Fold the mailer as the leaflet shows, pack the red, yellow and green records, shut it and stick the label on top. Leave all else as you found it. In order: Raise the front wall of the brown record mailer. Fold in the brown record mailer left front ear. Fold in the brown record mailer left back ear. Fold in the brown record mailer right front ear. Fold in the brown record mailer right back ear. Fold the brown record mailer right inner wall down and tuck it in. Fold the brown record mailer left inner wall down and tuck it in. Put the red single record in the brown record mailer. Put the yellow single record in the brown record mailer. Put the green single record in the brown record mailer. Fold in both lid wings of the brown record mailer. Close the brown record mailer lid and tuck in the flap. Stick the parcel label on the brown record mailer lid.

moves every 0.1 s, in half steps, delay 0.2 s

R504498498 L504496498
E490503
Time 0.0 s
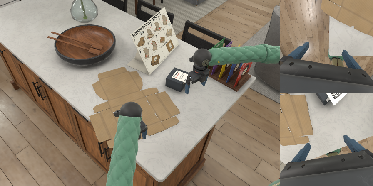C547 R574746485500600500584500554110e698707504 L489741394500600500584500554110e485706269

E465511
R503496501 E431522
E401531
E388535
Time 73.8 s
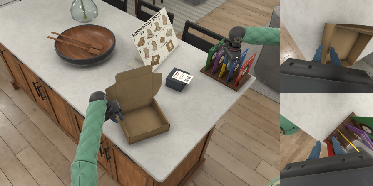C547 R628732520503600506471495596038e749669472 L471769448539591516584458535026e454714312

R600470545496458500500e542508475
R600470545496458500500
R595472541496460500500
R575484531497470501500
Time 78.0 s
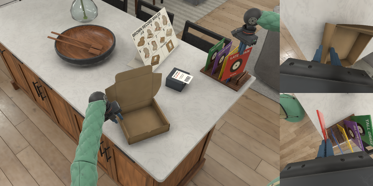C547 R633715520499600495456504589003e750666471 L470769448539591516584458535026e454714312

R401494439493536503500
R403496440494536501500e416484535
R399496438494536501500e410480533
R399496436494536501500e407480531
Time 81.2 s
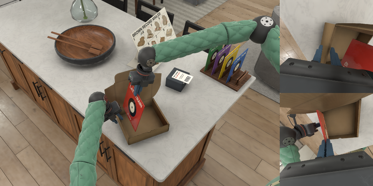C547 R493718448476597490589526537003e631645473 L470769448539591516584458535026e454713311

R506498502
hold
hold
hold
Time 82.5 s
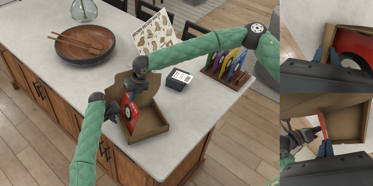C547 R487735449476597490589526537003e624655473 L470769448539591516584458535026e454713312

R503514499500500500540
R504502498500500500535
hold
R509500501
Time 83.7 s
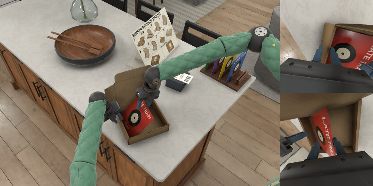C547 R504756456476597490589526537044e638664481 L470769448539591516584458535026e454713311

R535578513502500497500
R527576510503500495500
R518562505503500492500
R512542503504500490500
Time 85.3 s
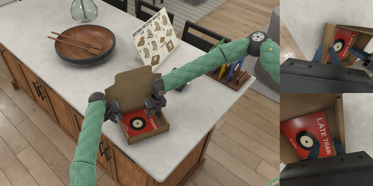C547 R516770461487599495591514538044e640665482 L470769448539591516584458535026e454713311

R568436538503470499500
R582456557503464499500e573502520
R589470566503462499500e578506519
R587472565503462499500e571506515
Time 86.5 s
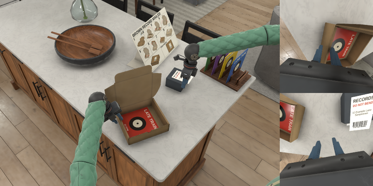C547 R565745496493600493538509592038e692658487 L470769448539591516584458535026e454713311

R589472569504460498500e557514496
R589472566504460498500e551510494
R588472566503462499500e546510494
R589470569503462499500e548510492
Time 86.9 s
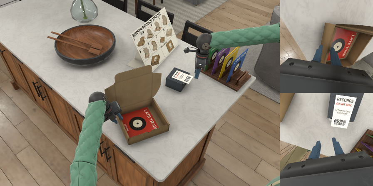C547 R583740510495600494511507599038e708659486 L470769448539591516584458535026e454713311

R586472566504460498500e540510492
R586472566506460499500e536508492
R585472564504462500500e537506490
R587472565503462499500e531508492
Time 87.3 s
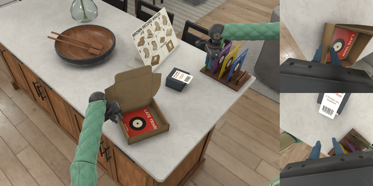C547 R601734524497600495482504598038e721660482 L470769448539591516584458535026e454713311

R587470568504460498500e529508492
R584472565504462498500e523508493
R584470565506462499500e520508494
R587472565504462498500e518508495
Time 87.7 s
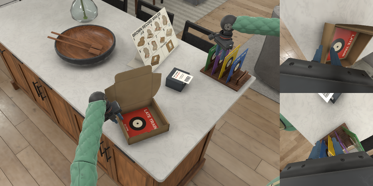C547 R619729538499600497456502590038e732661479 L470769448539591516584458535026e454713312

R586472566503460499500e516504494
R582474564503462499500
R563484547503472499500
R540494530503482499500
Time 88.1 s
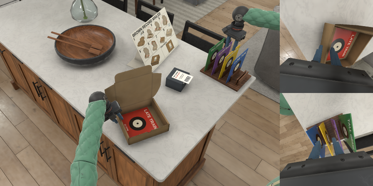C547 R637724552499600498433501574038e739662476 L470769448539591516584458535026e454714312

R519500512
R506498502
hold
hold
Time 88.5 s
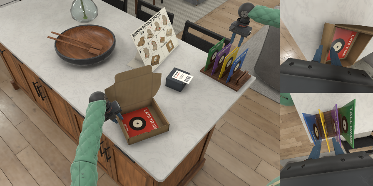C547 R643724557500600499427500569038e741664475 L470769448539591516584458535026e454714312

hold
hold
R498496496
R496494495
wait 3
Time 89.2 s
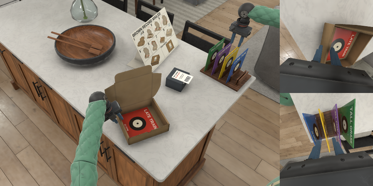C547 R642724557500600499427500569038e741664475 L470769448539591516584458535026e454714312

R495522490
R490544486
R491550487501502498500e475512513
R494538494e476506511
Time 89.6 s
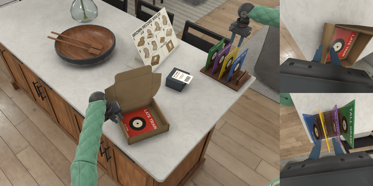C547 R642727556500600499427500569038e741665476 L470769448539591516584458535026e454714312

R498532496
R500530496
R500518496
hold
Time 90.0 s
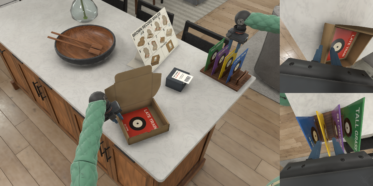C547 R641736555500600500428500569038e740667476 L470769448539591516584458535026e454713312

R499494497
R499494497500500500462
hold
hold
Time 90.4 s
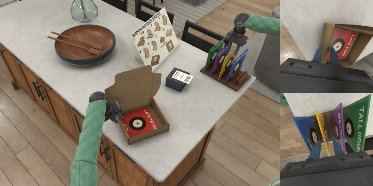C547 R641738555500600500428500569038e740667476 L470769448539591516584458535026e454713312

hold
hold
hold
R500496496502500501500
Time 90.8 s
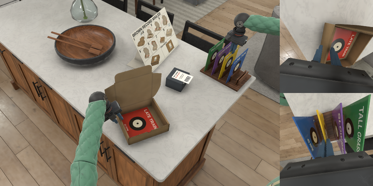C547 R641738555501600500428501569003e740667476 L470769448539591516584458535026e454714312

hold
R499488497
R499450497
R496408495e481472504
R485388486499506502500e475464506
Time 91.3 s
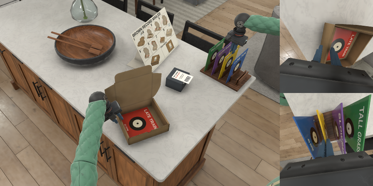C547 R641737555500600500428500569003e741667476 L470769448539591516584458535026e454714312

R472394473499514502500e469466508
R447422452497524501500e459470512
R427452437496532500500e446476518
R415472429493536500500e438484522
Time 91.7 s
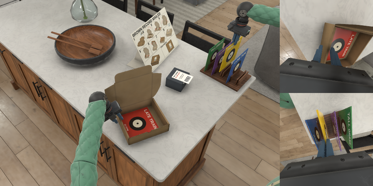C547 R637717552499600499433500574003e739660476 L470769448539591516584458535026e454713311

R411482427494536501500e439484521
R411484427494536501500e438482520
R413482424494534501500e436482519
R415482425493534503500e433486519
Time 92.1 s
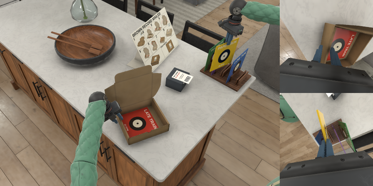C547 R619712538499600496454503589002e730655478 L470769448539591516584458535026e454714312

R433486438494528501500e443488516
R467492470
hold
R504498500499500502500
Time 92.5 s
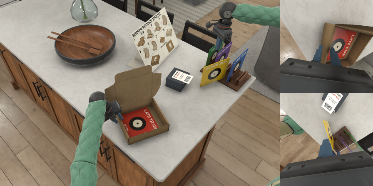C547 R603709525497600493474506596000e723652480 L470769448539591516584458535026e454713312

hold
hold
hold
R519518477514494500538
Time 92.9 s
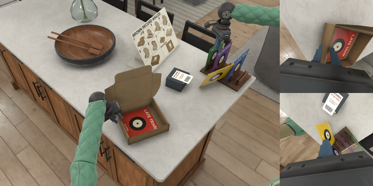C547 R604709525496600492474507596000e724652480 L470769448539591516584458535026e454713312

R540538459529488499500
R553546451536486499500
R552546452538486500500e554516482
R547554459538486500500
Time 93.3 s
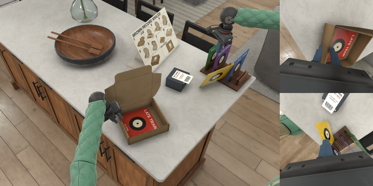C547 R608715520497600505469494595015e734655477 L470769448539591516584458535026e454713311

R538558470535486501500
R519548489526490500500
R505536503519492500500
R498516506
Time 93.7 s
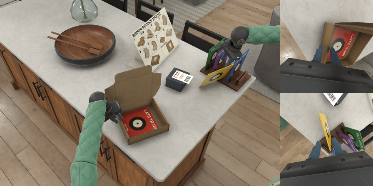C547 R617726513495595530460470587038e744660473 L470768448539591516584458535026e454714312

hold
R500494496
hold
hold
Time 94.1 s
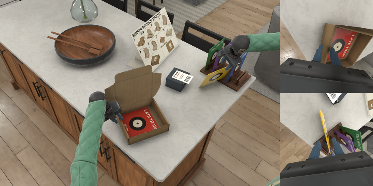C547 R617730515494593535458466584038e745661473 L470769448539591516584458535026e454714312

hold
hold
R500498500
hold
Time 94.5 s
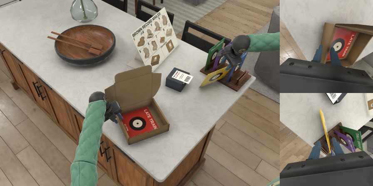C547 R618730514494593535458466584038e745661473 L470769448539591516584458535026e454714312

hold
hold
R493516493 L495492492
R485536493 L492488490
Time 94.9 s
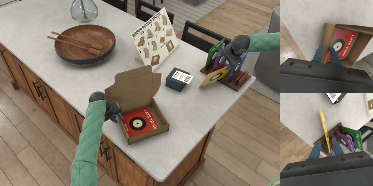C547 R618730515494593535458466584038e745661473 L470769448539591516584458535026e454714312

R487542499501502498500e464506520 L491496492
R494532506e471504515 L498508496
R498528511e478506512
R499528509500500500462e481510512
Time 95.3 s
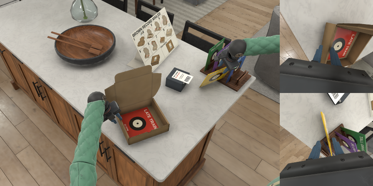C547 R615738515495593536458466584038e741662475 L469768447539591516584458535026e454713311

R500516504e482506510
Re483502508
hold
hold
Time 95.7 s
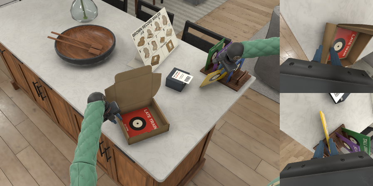C547 R615742517495593536458466584003e740664476 L469768447539591516584458535026e454713311

hold
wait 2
R495490497
R472460492
R444430481499502502500
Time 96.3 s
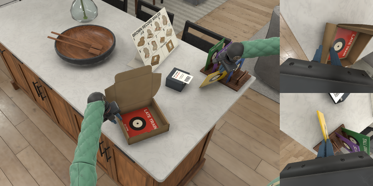C547 R615741517495593536458466584003e740663476 L469768447539591516584458535026e454713311

R428426457495512504500e424460523
R423442434491524506500e414460523
R427466418488534507500e411470524
R430486408486538508500e407482524
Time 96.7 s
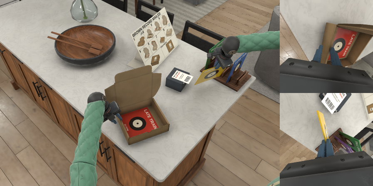C547 R602729509496594533467467589003e729656479 L469768447539591516584458535026e454713311

R429494407485540509500e408486522 L501504498500502500500
R425492410484540511500e404492520
R417486414484542511500e398492518
R414484419485540509500e398492515
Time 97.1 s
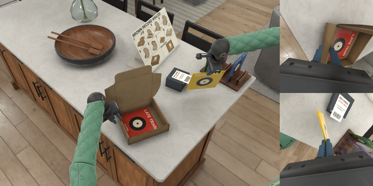C547 R586727491498597524495476597003e712652483 L469768447540590516584457534026e454714311

R411480424485540509500e395492512
R410480426485540509500e398494508
R408478429484540511500e398496504
R408480432484540511500e400498500
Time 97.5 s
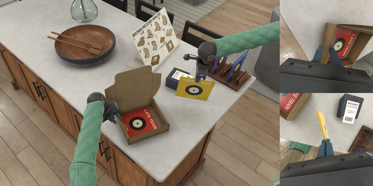C547 R567724475497599514526488596003e693649485 L469768447540590516584457534026e454714311

R404480439484540511500e401502499
R400482441485540509500e398506497
R398482444485540509500e396510493
R396482448484540511500e402510490
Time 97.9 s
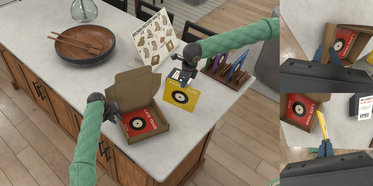C547 R546720462493600504553501585003e673647485 L469768447540590516584457534026e454714311

R395482452485542512500e403510485
R395482452485542512500e404512484
R395484457486540510500e403516481
R392488465485540509500e401518477
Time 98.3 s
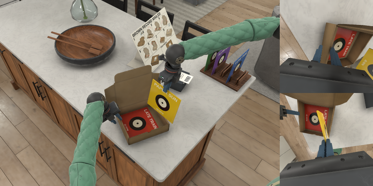C547 R523717452486599496575514564003e654647482 L469768447540590516584457534026e454714311

R390496475486538510500e405524475
R394500484488534511500e407528474
R419508496493520507500e426530479
R449512506
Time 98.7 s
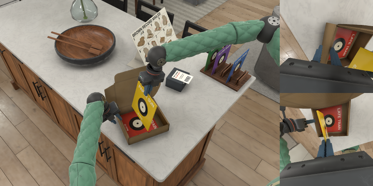C547 R500717446478597491589524540003e636649477 L469768447540590516584457534026e454714311

R479510508
hold
hold
hold
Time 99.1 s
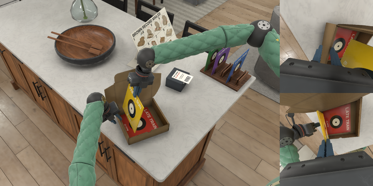C547 R493719447476597490589526537003e630651475 L469768447540590516584457534026e454713311

R503496499
hold
R504496500
R506496502
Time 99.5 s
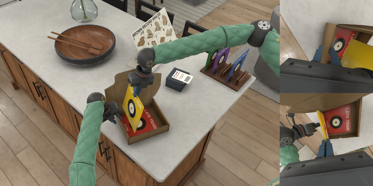C547 R493719447476597490589525537003e630651475 L469768447540590516584457534026e454713311

hold
hold
hold
R484516506
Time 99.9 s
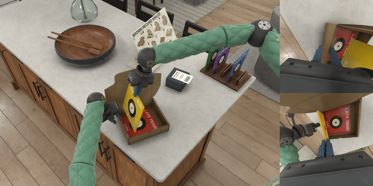C547 R493719447476597490589526537003e631651475 L469768447540590516584457534026e454714311

R468536513
R470556510
R485562502e470546495
R497564498e476542497
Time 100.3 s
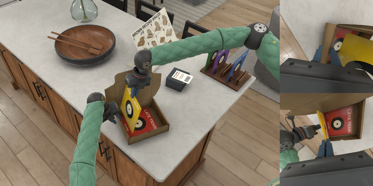C547 R488726449477597490589525537003e626656474 L469768447540590516584457534026e454714311

R499560497e476544497
R501548498e476544497
R501530498500500500540e479536496
R502514497500500500540e482526495
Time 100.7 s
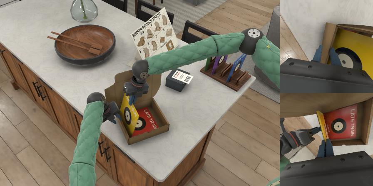C547 R487738449476597490589525537003e624662474 L469768447540590516584457534026e454714311

R503502499499500502540e486516496
R503500499499500502535e486514496
Re486514496
hold
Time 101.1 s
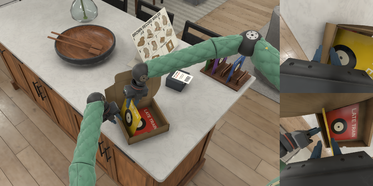C547 R487741448476597490589526537044e623663474 L469768447540590516584457534026e454714311

R509500501
R531514510
R557530522
R570544528
